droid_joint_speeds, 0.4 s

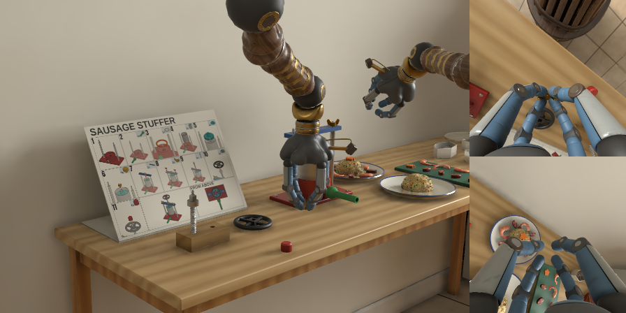R joints 77 -20 -35 109 7 -42 61, 582 -499 249, 70 -37 -61, -41 -91 8, 28, tips 0 -24 179, 24 0 179, 0 24 179, -23 0 179. L joints 37 51 -126 90 45 -63 59, 468 68 81, -1 0 -100, -95 32 0, 13, tips 0 15 178, 16 0 178, 0 -17 178, -16 0 178. Torso joints 660. Base. Camera -421 1427 591, 62 -75 -24, -77 -64 0

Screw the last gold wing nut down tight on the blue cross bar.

[0.00, 0.00, 0.00, 0.00, 0.00, 0.00, 0.00, 0.86, 0.000, 0.000, 0.000, 0.000, 0.000, 0.000, 0.000, 0.000, 0.000, 0.000, 0.000, 0.000, -0.11, -0.21, 0.52, 0.13, -0.10, -0.54, 1.10, 1.00, 0.000, 0.000, 0.000, 0.000, 0.000, 0.000, 0.000, 0.000, 0.000, 0.000, 0.000, 0.000, 0.000, 0.000, 0.000, 0.000]
